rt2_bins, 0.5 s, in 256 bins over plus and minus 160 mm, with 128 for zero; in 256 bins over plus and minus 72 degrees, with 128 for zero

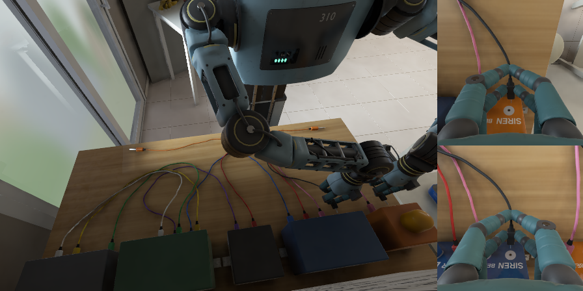R 376 112 48, 0 0 -100, 0 100 0, 0, tips 19 -3 131, 19 6 131, -19 13 131, -19 -10 130. L 374 275 48, -1 0 -100, 0 100 0, 0, tips 18 3 131, 19 -6 132, -19 -11 131, -19 13 131. Base. Camera 575 -256 674, -59 5 -81, 13 99 -4

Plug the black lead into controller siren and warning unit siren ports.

0 142 126 128 129 128 131 255 128 128 128 128 128 128 128 128 128 128 128 128 144 126 129 128 127 124 255 128 128 128 128 128 128 128 128 128 128 128 128 128 128 128
